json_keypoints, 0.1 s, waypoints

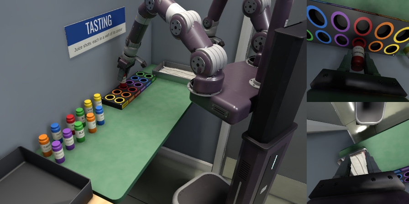R 361 -163 150, 0 0 -100, -17 98 0, 44. L 580 241 92, 31 14 -94, -41 91 -1, 37. Base. Camera -466 854 706, 66 -52 -54, -61 -79 2
{"right": {"points": [360.8, -163.1, 269.9, 366.7, -194.7, 149.9, 355.4, -131.3, 150.0]}, "left": {"points": [542.2, 224.5, 205.1, 568.3, 266.7, 92.2, 591.6, 215.1, 92.5]}, "base": [0.0, 0.0, 0.000]}

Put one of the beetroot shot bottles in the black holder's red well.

{"right": {"points": [360.8, -162.6, 270.1, 366.7, -194.3, 150.1, 355.4, -130.9, 150.1]}, "left": {"points": [541.0, 225.5, 201.8, 567.1, 266.2, 88.7, 589.8, 217.0, 89.2]}, "base": [-0.1, -0.1, 0.000]}
